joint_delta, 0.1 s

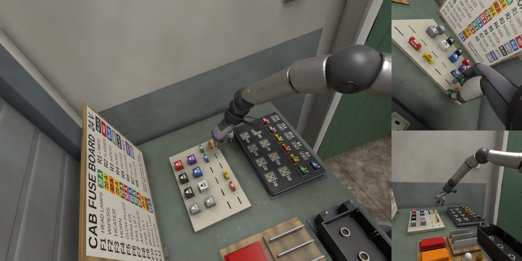R joints 112 39 -30 62 -107 41 80, 492 -534 78, -1 0 -100, 100 2 -1, 9, tips 12 24 104, 13 55 105, 5 36 62, -8 33 55. Torso joints 826. Base. Camera 619 -99 737, -7 -64 -77, -93 32 -19

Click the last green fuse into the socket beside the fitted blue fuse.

R394509522350490545588499t500500500i500499500m500500500r500500500 B500500500
